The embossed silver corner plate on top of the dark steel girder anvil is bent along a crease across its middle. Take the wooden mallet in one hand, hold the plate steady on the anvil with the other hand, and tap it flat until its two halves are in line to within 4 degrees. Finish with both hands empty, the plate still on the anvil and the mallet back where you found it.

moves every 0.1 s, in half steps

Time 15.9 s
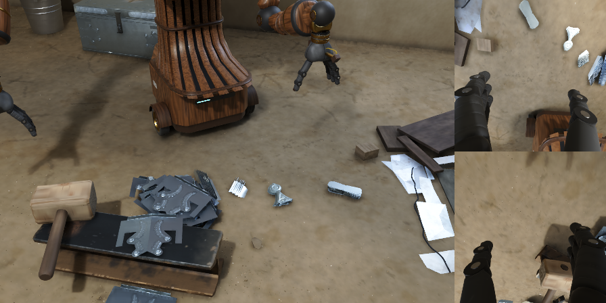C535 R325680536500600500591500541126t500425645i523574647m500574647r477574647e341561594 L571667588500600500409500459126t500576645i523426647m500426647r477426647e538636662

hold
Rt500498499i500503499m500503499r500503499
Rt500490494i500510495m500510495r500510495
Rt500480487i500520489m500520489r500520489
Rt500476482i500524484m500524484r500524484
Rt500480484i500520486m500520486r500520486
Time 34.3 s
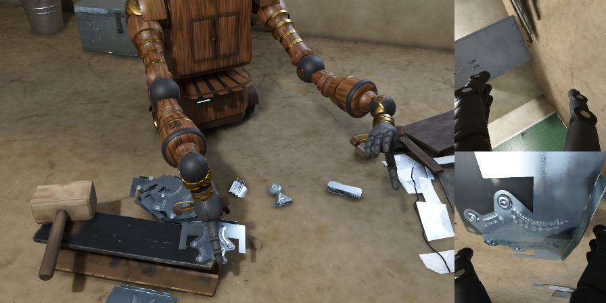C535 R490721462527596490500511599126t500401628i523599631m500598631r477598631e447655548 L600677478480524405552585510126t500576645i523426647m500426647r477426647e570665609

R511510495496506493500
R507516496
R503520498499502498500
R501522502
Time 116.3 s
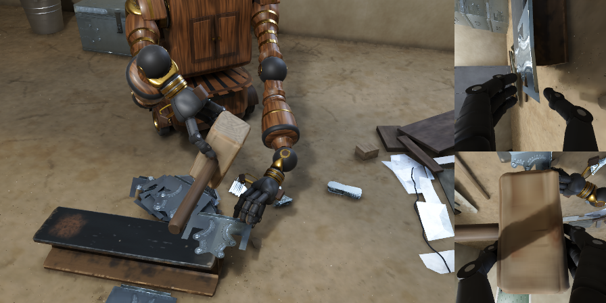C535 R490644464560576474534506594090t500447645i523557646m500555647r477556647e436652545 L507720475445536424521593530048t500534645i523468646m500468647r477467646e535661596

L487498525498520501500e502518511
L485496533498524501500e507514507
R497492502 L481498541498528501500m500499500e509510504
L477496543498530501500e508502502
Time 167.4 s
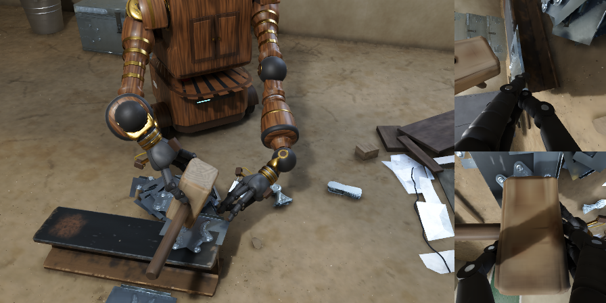C535 R471675469557581482523505597090t500447645i523555646m500555646r477554647e417670554 L496721486427538442530593523000t500476636i523491656m500468656r477490655e535659596

R517312497 Lt500493495m500510499
R505344492 Lt500493494m500510499
R500372493 Lt500492493
R498476497 Lt500494494m500511500
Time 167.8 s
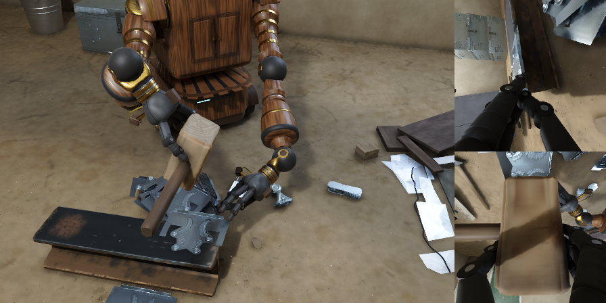C535 R472646467556581482523506597090t500447645i523555646m500555646r477554647e424652544 L496720486427537442530593523000t500475636i523491656m500467656r477490655e535659596

R497602499
R487696501 Lt500495495
R475718506 Lm500514499
R473684510 Lm500512499
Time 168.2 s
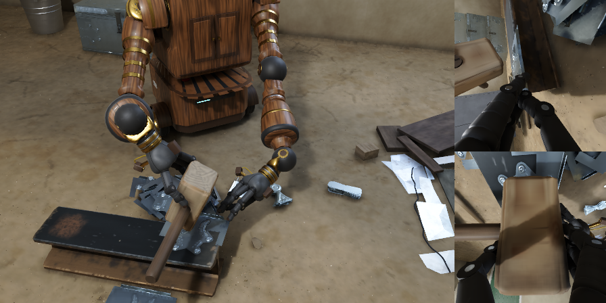C535 R469688468556581483523505597090t500447645i523555646m500555646r477554647e418670554 L496720485428538442530593523000t500476636i523491656m500467656r477490655e535659596

R494532509 Lt500493494m500513498
R514382508 Lm500510499
R525308503 Lt500492494m500510499
R521286503 Lt500494495
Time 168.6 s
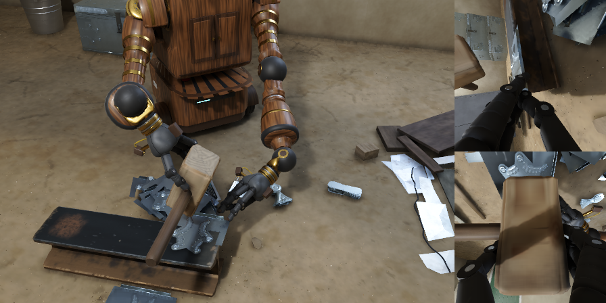C535 R472665469556581482523505597090t500447645i523555646m500555646r477554647e419666551 L496720486427537442530593523000t500475636i523491656m500467656r477490655e535659596

R509322504 Lt500494495
R501370502 Lt500493494m500511499
R498428501
Lt500493495
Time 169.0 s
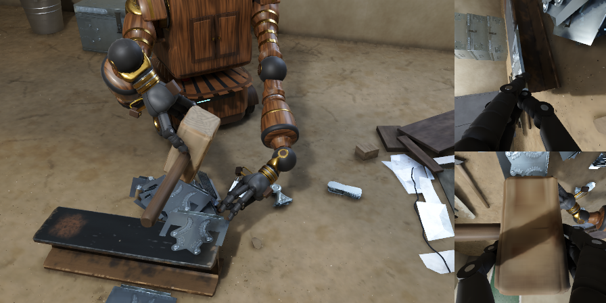C535 R473643469556581482523505597090t500447645i523555646m500555646r477554647e425651543 L496720486427537442530593523000t500475636i523491656m500467656r477490655e535659596

R500494500 Lt500493494
Lt500495496
Lt500495495
L500498500
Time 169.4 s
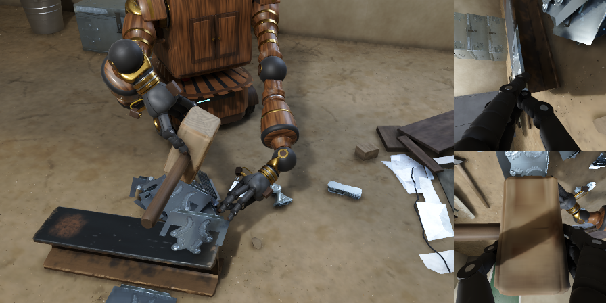C535 R473643469556581482523505597090t500447645i523555646m500555646r477554647e425651543 L496720486427538442530593523000t500475636i523491656m500467656r477490655e535659596

L501502502502500499500e496520509
Lm500511500
hold
hold
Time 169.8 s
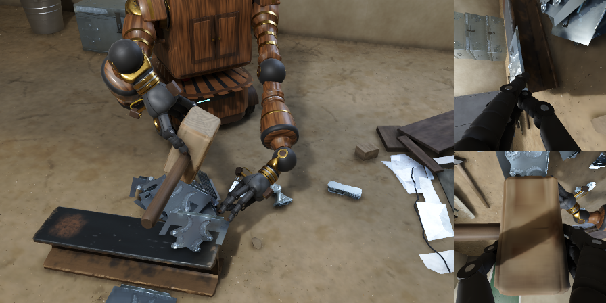C535 R473643469556581482523505597090t500447645i523555646m500555646r477554647e425651543 L496721486428538443530592524000t500475636i523491656m500466656r477490655e534662597

hold
R498492501
R499492494497500499500 Lm500513498
R497504488496500498500 Lm500512499
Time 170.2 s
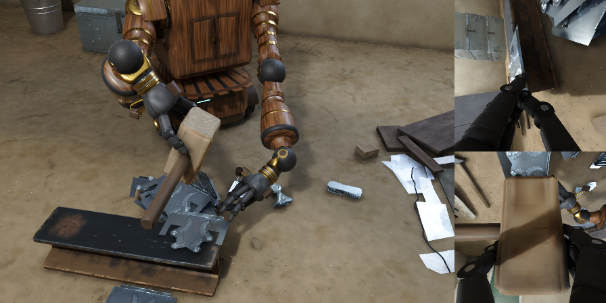C535 R473643468557580482523506597090t500447645i523555646m500555646r477554647e425651543 L496721486428538443530592524000t500475636i523491656m500467656r477490655e534662597

R499566491 Lm500511499
R496640498
R484698505
R472716508
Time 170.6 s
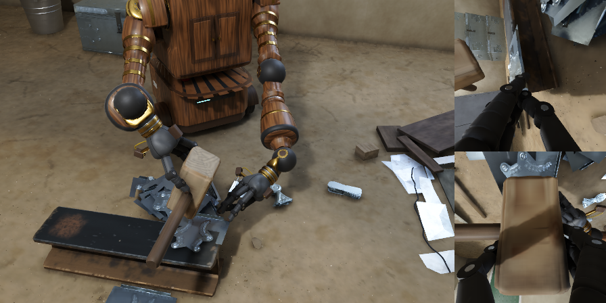C535 R471677467557580482523506597090t500447645i523555646m500555646r477554647e420666551 L496721486428538443530592524000t500475636i523491656m500467656r477490655e534662597

R473668510 Lt500494496m500511499
R500492507
R521344503 Lt500492494
R527302497 L501498502t500495495
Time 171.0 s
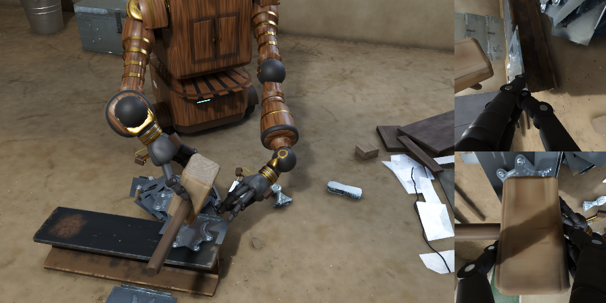C535 R472671468557580481523506597090t500447645i523555646m500555646r477555647e418669553 L496721486428538443530592524000t500474636i523491656m500466656r477490655e534662597

R511322495
R501354494 Lm500512500
R500400496 Lt500495495
R499516498
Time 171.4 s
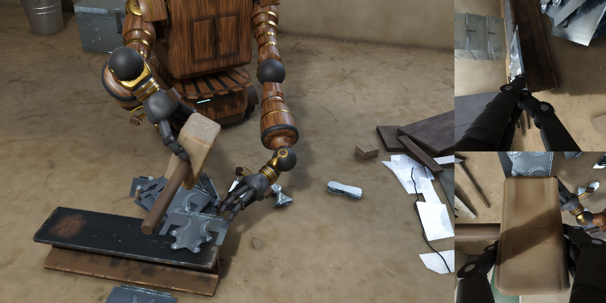C535 R473647467557580481523506597090t500447645i523555646m500555646r477554647e424653544 L496721486428538443530592524000t500475636i523491656m500467656r477490655e534663597

R494636499 Lm500514499
R482708504 Lm500512499
R470720509 Lm500513498
R478638509 Lt500494495m500511499
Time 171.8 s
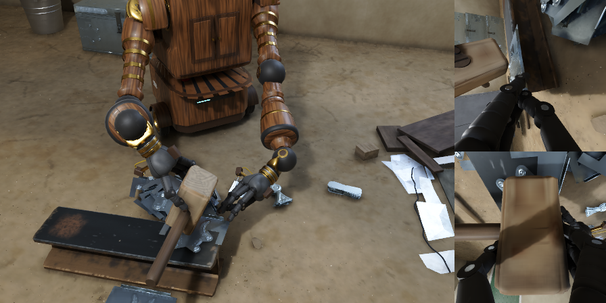C535 R469691468557580482523505597090t500447645i523555646m500555646r477554647e417672555 L496721486428538443530592524000t500475636i523491656m500468656r477489656e534663597

R507454507
R524332501
R523300495
R508332495
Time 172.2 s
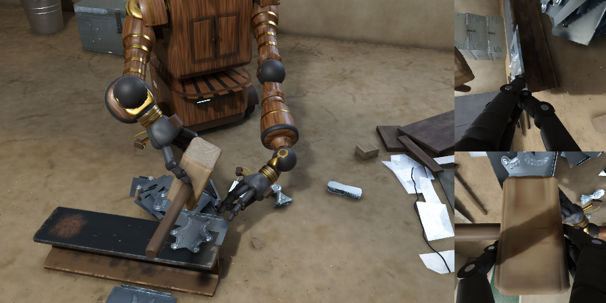C535 R473661468557580481523506597090t500447645i523555646m500555646r477554647e421664549 L496721486428538443530592524000t500475636i523491656m500467656r477490655e534663597

R501358494
R500418496
R499540498
R493658500 Lm500511499
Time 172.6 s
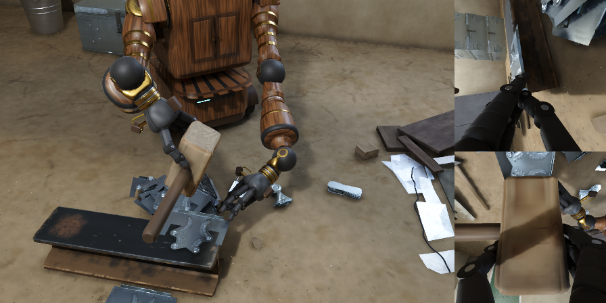C535 R473658467557580482523506597090t500447645i523555646m500555646r477554647e423656545 L496721486428538443530592524000t500475636i523491656m500467656r477490655e534663597

R480712506
R469718510 Lt500494496
R482616509
R508444505 Lt500494495
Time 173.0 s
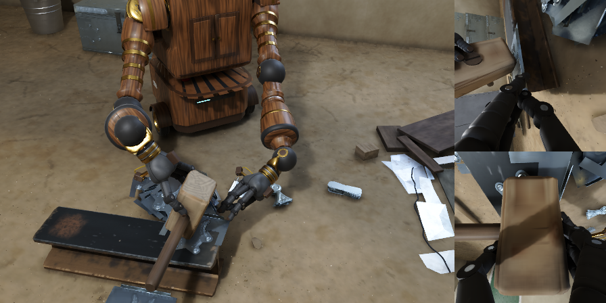C535 R469690469557580482523505597090t500447645i523555646m500555646r477554647e415675557 L496721486428538443530592524000t500475636i523491656m500467656r477489656e534663597

R523342502 Lt500493493
R523282500 Lt500495495m500511500
R515302502
R506344501
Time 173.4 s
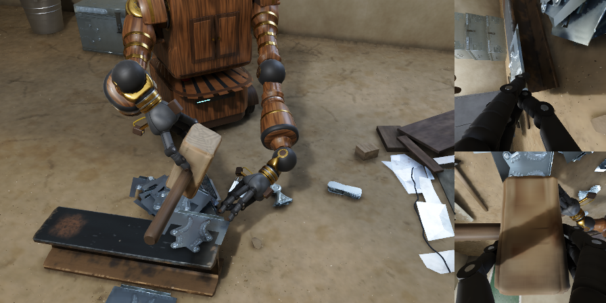C535 R473651469557580482523506597090t500447645i523555646m500555646r477554647e422659547 L496721486428538443530592524000t500475636i523491656m500466656r477490655e534663597

R500400500 Lm500514498
R498454501 Lm500512499
Lm500513498
Lm500510499
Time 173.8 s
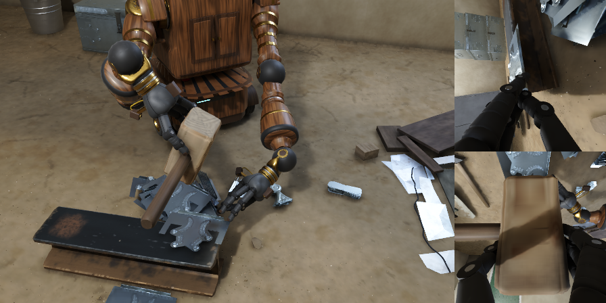C535 R473643469557580482523506597090t500447645i523555646m500555646r477554647e425652543 L496721486428538443530592524000t500475636i523491656m500468656r477490655e534663597

hold
Lm500511500
R497492502 Lt500495495m500511500
R489496505 L497492499498500501500e510466482
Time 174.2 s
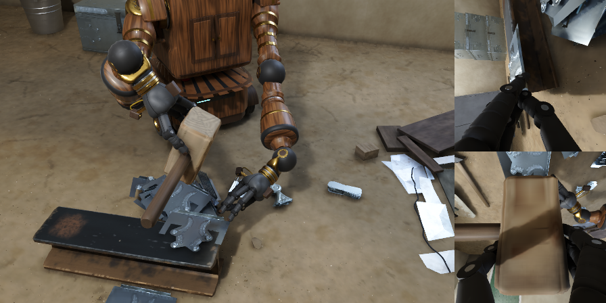C535 R473643469557580481523506597090t500447645i523555646m500555646r477554647e424652543 L496721486428538443530592524000t500475636i523491656m500467656r477490655e534663597

R475504509498500501500 L496486500496500505500m500511499e515440472
R454516513500498504500 L497484502496502505500t500494495m500513499e512456481
R434526515500496507500 L499488506496504505500m500511499e507486493
R418532520500494507500 L501484513494510506500t500493495
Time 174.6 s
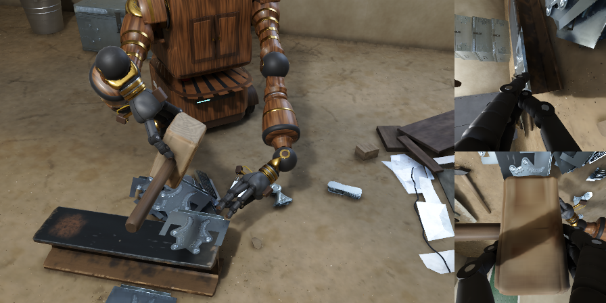C535 R461649471555582483521506598090t500447645i523555646m500555646r477554647e417655545 L495718487425534443527594520000t500476636i523491656m500467656r477490655e536654593

R409536524500492507500 L504484521494514506500t500493494
R402542524501492509500 L507488531495520508500t500492494
R402542524502494511500 L509490541495524508500t500494495m500511499
R404540524500492512500 L513494546496524505500t500493494
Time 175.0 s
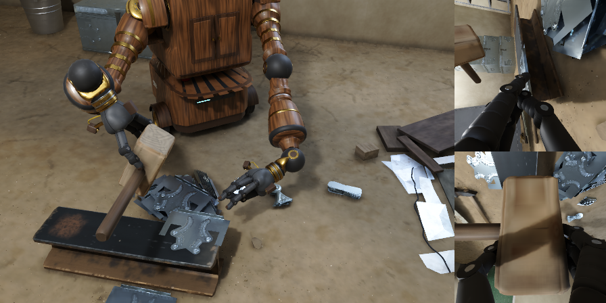C535 R440660477550586487515506599090t500447645i523555646m500555646r477554647e398660551 L497716494416528454525596513000t500475636i523491656m500467656r477490655e539657595

R404540524500492512500 L513490544498522504500t500491492
R402542524500492512500 L513498539499520503500t500493495
R402540524500492512500 L509498530499516503500m500511498
R403540526500492512500 L506498517t500495496
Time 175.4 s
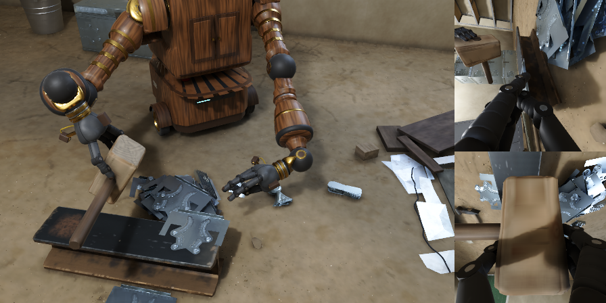C535 R419671482543590490509507599090t500447645i523555646m500555646r477554647e380660560 L499716502410526465524597509000t500474636i523491656m500466656r477490655e542657595

R404540524501490513500 L501496506500502500500t500493495m500512498
R404540524501490513500 Lt500496496m500512499
R404540524501492513500
R408540522501492513500
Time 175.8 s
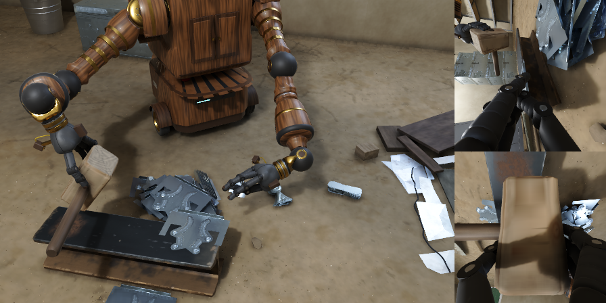C535 R398682487535594495501505600090t500447645i523555646m500555646r477554647e366656569 L499716502410526465524597509000t500474636i523491656m500466655r477490655e543655594

R418538520501492513500 Lt500496496m500512500
R437538516501494509500 Lm500512500
R455538511500496507500 Lt500496495
R480534506499496510500 Lt500495495
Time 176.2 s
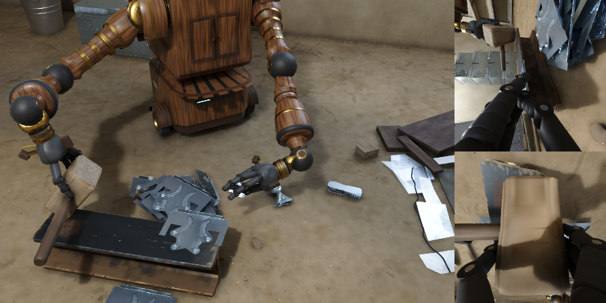C535 R386692490529596497496504600090t500447645i523555646m500555646r477554647e358653575 L499716502410526465524597509000t500475636i523491656m500467656r477490655e543655594

R498530501499498513500
R513530501499500517500
R517546501500502523500 Lt500495496
R520558502500500531500 Lt500493494
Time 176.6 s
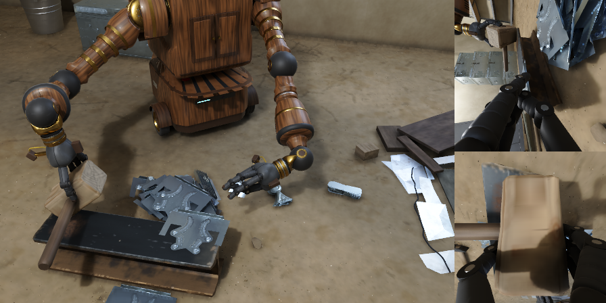C535 R389696490515599498495503600090t500447645i523555646m500555646r477554647e363658573 L499715502410526465524597509000t500475636i523491656m500467656r477490655e543655594

R518566503500500533500 Lt500493495
R519544500496500528500 Lm500511499
R506520499496500524500 L502494499t500493494
R490516499496500517500 Lt500495496
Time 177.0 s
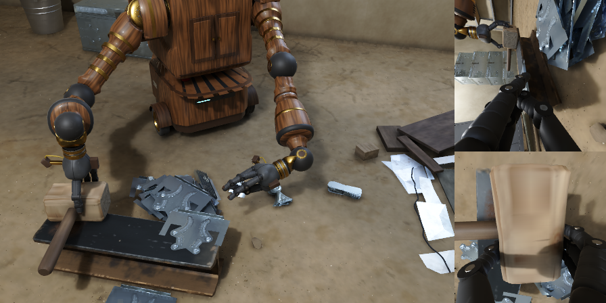C535 R391706490494600499495501600090t500446645i523555646m500554647r477553647e373669572 L499716502410526465524597509000t500474636i523491656m500466656r477490655e543655594

R478510499496500509500
R468506499 L500498500
R467506500
R474506500
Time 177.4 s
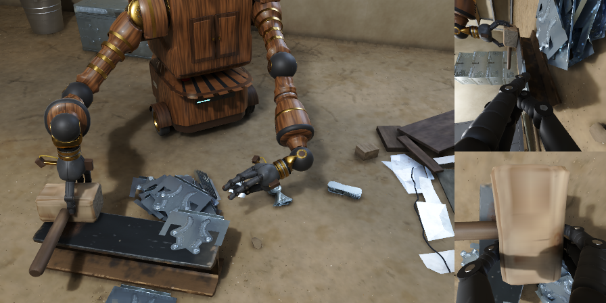C535 R385706490490600498495501600090t500446645i523555646m500554647r477553647e372668572 L499716502410526465524597509000t500474636i523491656m500466656r477490655e543655595

R481506500
Lt500495495
Lm500512500
R497506499
hold
Lm500512499
